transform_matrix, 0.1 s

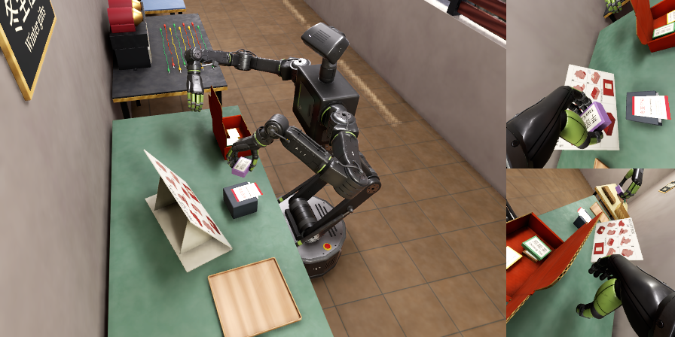R 541 -244 228, 20 1 -98, -6 100 0, 66, tips 15 6 125, 21 87 125, 4 87 126, -13 88 122, -27 90 109. L 449 299 309, 14 14 -98, -73 68 -1, 44, tips 15 -15 124, 21 -75 126, 4 -74 125, -13 -73 122, -28 -72 109. Base. Camera 689 1235 1198, -21 -70 -68, -97 26 3
right matrix: -0.979 -0.056 0.195 0.541 -0.056 0.998 0.007 -0.244 -0.195 -0.004 -0.981 0.228; gripper: 0.066; thumb: 0.015 0.006 0.125; index: 0.021 0.087 0.125; middle: 0.004 0.087 0.126; ring: -0.013 0.088 0.122; little: -0.027 0.090 0.109
left matrix: -0.669 -0.730 0.140 0.449 -0.716 0.684 0.141 0.299 -0.199 -0.006 -0.980 0.309; gripper: 0.044; thumb: 0.015 -0.015 0.124; index: 0.021 -0.075 0.126; middle: 0.004 -0.074 0.125; ring: -0.013 -0.073 0.122; little: -0.028 -0.072 0.109
base: 0.000 0.000 0.000

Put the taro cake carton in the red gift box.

right thumb: 0.015 0.005 0.125; index: 0.021 0.087 0.126
left matrix: -0.720 -0.677 0.149 0.429 -0.665 0.736 0.131 0.247 -0.198 -0.005 -0.980 0.297; gripper: 0.029; thumb: 0.015 -0.028 0.123; index: 0.021 -0.069 0.124; middle: 0.004 -0.070 0.124; ring: -0.013 -0.070 0.121
